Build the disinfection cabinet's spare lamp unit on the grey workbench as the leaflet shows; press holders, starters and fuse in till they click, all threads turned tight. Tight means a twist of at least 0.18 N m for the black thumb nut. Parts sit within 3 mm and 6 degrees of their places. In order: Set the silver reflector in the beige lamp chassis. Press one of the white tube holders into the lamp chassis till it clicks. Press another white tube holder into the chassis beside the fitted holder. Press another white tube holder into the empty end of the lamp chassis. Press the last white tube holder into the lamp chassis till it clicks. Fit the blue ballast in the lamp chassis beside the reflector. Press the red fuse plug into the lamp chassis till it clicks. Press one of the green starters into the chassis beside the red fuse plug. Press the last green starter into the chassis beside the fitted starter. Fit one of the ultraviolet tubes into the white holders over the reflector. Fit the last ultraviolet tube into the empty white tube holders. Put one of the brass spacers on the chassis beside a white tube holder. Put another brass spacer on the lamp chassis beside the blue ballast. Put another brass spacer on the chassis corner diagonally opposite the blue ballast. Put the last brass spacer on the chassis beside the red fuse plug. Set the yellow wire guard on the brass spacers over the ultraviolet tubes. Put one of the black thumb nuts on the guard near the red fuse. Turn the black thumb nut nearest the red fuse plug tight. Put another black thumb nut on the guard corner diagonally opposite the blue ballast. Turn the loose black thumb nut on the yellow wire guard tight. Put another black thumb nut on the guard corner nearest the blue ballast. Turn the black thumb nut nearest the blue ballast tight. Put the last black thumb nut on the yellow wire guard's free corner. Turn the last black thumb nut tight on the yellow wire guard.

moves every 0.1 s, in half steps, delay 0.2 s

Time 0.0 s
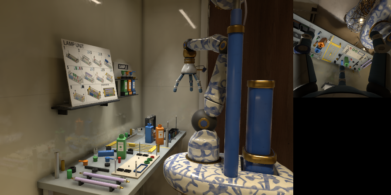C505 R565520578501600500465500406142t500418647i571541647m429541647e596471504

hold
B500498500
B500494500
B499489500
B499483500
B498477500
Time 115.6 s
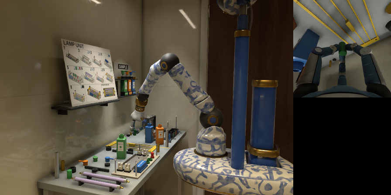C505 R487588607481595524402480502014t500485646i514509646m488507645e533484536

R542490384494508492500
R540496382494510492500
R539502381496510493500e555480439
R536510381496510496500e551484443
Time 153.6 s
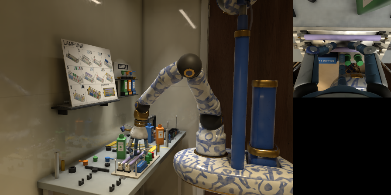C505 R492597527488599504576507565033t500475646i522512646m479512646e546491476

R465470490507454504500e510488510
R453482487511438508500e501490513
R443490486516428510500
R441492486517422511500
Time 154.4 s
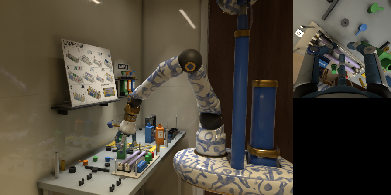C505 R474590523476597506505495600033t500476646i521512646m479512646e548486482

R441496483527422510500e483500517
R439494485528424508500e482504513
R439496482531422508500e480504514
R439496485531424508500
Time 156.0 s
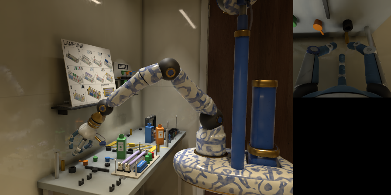C505 R421587509442580512441469426033t500476646i521512646m479512646e528494494

R466518492527468504500
R476526496514482503500
R489520500507492501500
hold
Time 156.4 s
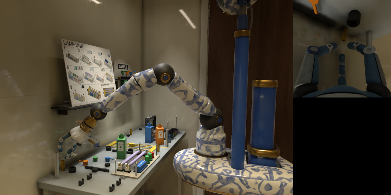C505 R412590506437577512468489406033t500476646i521512646m479512646e522499495

hold
hold
R499504499508502494500t500502500i499499500m502499500
R497510497517504491500i498499499m503498499e497536449
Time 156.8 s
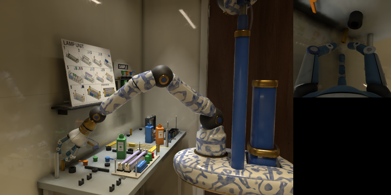C505 R411592507436576513470490405033t500476646i521512646m479512646e520501495

R494520494520504491500t500506498i493496497m508496497
R493530499516502493500t500500501i500500501m501500500
R493536501510502496500t500503499i496498499m504498499
R494534503t500498501i502501502m497502502
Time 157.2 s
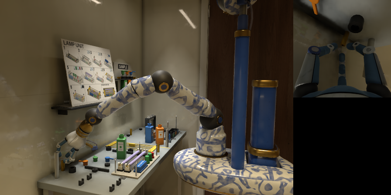C505 R410595506441577522468502405024t500479645i518510645m483509645e520507487

R496528501
R497520503500500500500m497502501
R497510503
hold
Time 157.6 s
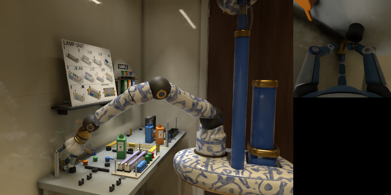C505 R409601507442578525467506406027t500478646i519511646m482511646e517513485

R500500500
hold
Rt500502500i498499500m502499500
Rt500504500i496498500m504498500
Rt500505500
Rt500504500i496497500m504498500
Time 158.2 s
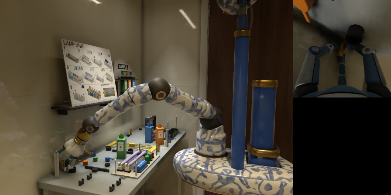C505 R409602507442578525467506406027t500479646i518511647m481511646e516514485

Rt500504500i496497500m504497500
Rt500504500i496497500m504497500
Rt500505500i495497500m504497500
Rt500504498i494497497m506497497
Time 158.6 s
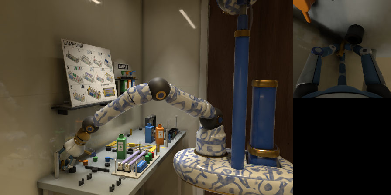C505 R409602507442578525467506406017t500484647i514508647m485509647e516514485

Rt500512493i485491490m516491490
Rt500519488i477486482m524486482
Rt500520488i477486482m524486482
R500496500i479486484m521486484
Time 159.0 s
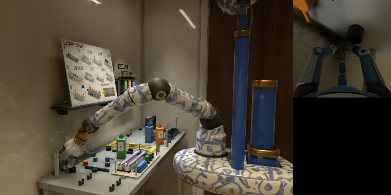C505 R409602507442578525467506406011t500486646i510507646m489507646e517514485

R500492500m520486485
R500490500m519485486
R503488500
R503486500
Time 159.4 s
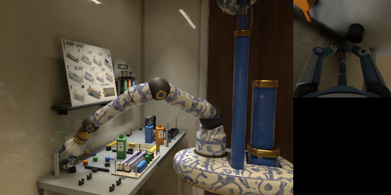C505 R409602507442578525467506406009t500486645i510507645m490508644e517514485

R503486500
R501490499i480485485
hold
R500498500
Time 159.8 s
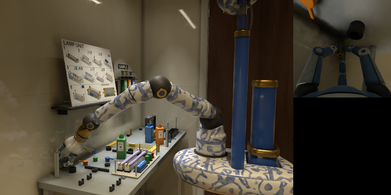C505 R409599507442578525467506406009t500486646i509507645m490507645e518512485

hold
R503496500i481484485m519484486
R511482497499504499500
R525466494494508497500
R551460491486522492500
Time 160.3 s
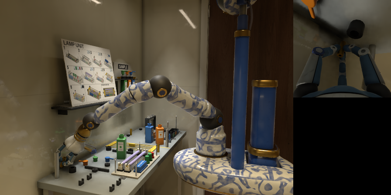C505 R410598506442578525467506406009t500486646i510506645m490507645e518512485

R575460487479538487500
R595462484474552483500e551460474
R607464483472562480500i481485485m518484486e554464474
R613464483474568480500
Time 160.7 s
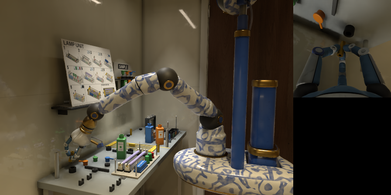C505 R422590504452584526449498414009t500486646i510506645m490507645e524504483

R616466483479570479500
R619466482483572477500
R614466484487572479500
R602472485493568482500e537488480
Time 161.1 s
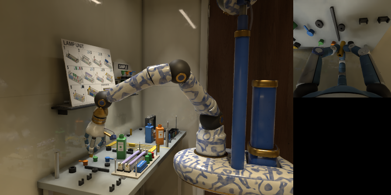C505 R446583501476593527415493448009t500486646i510505645m490506645e536496479

R586482487497558483500e527498479
R559506491499538487500t500520488i482485486m517484487
R533526496500522492500
R511522500
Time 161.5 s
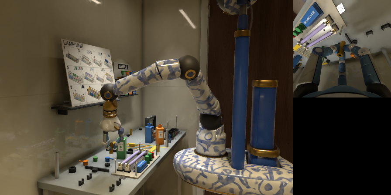C505 R467578498499596527400502490009t500486646i510505645m490506645e544493475

hold
R501500501
hold
Rt500521487i483484486
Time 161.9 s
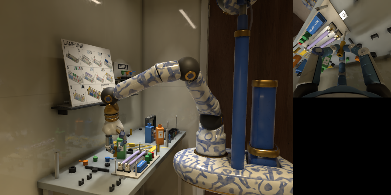C505 R469582497503596528400504496009t500485646i510505645m489506645e544494474

R499502499503500497500
R499506499503500494500
R499508499
R500508500
R500508500
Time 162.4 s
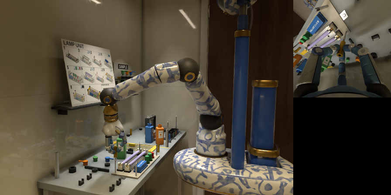C505 R469583497505596529400506496009t500485646i510505645m490506645e543496473

R500508500
R500506500i484485487m516484487
hold
hold
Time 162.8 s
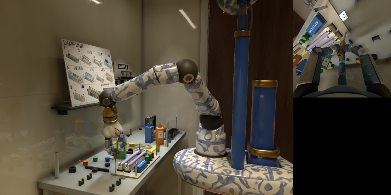C505 R469585497505596529400507496009t500485646i510505645m490506645e542496473

hold
R500508500501500501500
R500516500503500503500
R501524499
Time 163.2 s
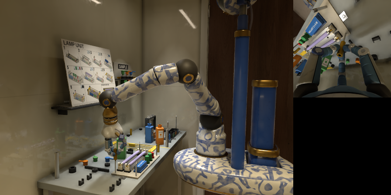C505 R469585497505596529400507496009t500485646i510505645m489505645e542496473

R500530500
R500536500
R500538500
R500536500t500522487i485484488m515484488
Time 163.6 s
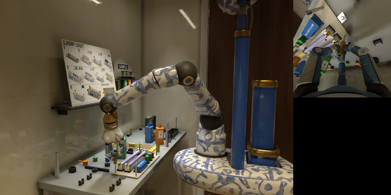C505 R469591497504595530400506496009t500485646i510505645m489505645e541498471

R500532500
R500524500
R500518500
hold
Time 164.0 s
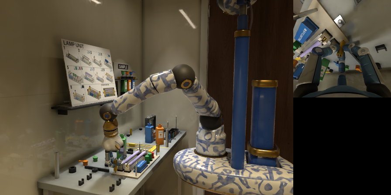C505 R469598497504595530400506496009t500485646i510504645m489505645e539502470

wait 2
R500500500t500517490i488490491m512490491
Rt500506497i496496497m504496497
Rt500499500i501500500m499500500
Rt500499500i501500500m499500500
